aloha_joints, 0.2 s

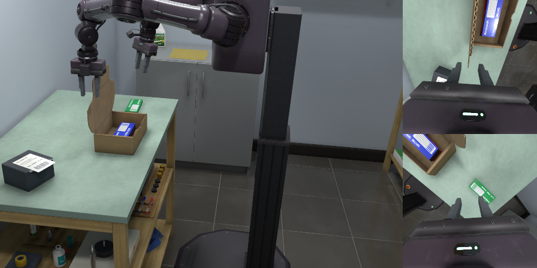R joints 70 60 -71 109 -83 -14 -100, 484 -252 1041, 19 8 -98, 80 -59 10, 40. L joints 106 28 -116 84 -74 16 -121, 549 160 1068, 0 0 -100, -100 -6 0, 40. Torso joints 851. Base. Camera -60 1609 1652, 13 -89 -43, -99 -16 4
[1.858, 0.490, -2.019, 1.465, -1.284, 0.279, -2.121, 0.36, 1.214, 1.055, -1.231, 1.895, -1.456, -0.237, -1.742, 0.37, 0.851, 0.000, 0.000, 0.000]

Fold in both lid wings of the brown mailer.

[1.858, 0.491, -2.018, 1.468, -1.283, 0.276, -2.118, 0.36, 1.393, 0.919, -1.412, 1.788, -1.460, -0.161, -1.836, 0.37, 0.851, 0.000, 0.000, 0.000]
